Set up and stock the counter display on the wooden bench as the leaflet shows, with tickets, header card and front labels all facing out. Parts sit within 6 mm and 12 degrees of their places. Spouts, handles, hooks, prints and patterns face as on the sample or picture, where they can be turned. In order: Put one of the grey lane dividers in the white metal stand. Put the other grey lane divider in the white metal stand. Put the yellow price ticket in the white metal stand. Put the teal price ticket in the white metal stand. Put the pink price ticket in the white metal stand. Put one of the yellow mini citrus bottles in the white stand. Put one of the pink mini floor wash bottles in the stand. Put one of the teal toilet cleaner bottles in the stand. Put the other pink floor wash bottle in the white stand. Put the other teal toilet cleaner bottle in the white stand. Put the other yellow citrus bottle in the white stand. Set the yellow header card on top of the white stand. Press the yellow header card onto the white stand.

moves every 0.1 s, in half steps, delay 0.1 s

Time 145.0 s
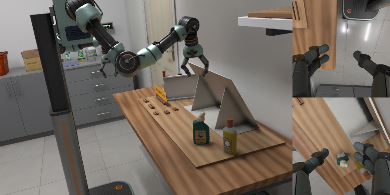C519 R550580562509598516596496472050t500466645i512533647m488533647e473549530 L426602701500600500405500469050t500534646i512467647m488467647e347544710

R492570408495538528500
R492568413494538526500
R495560425494534522500
R495552438493530516500
R495540455494522510500
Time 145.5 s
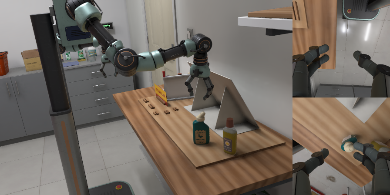C519 R548598540490599512580515442050t500466645i512533647m488533647e474546526 L426602701500600500405500469050t500534646i512467647m488467647e347545710

R495532475496512505500
R497524490
R498514501
R498504501500500500500
hold
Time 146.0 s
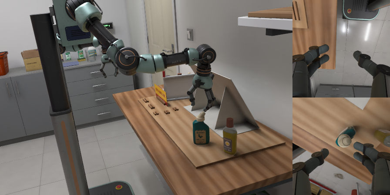C519 R548605536488599511575516436050t500466645i512533647m488533647e475546527 L426602701500600500405500469050t500534646i512467647m488467647e347545710

hold
hold
hold
R497514499
R498532501
R499544503
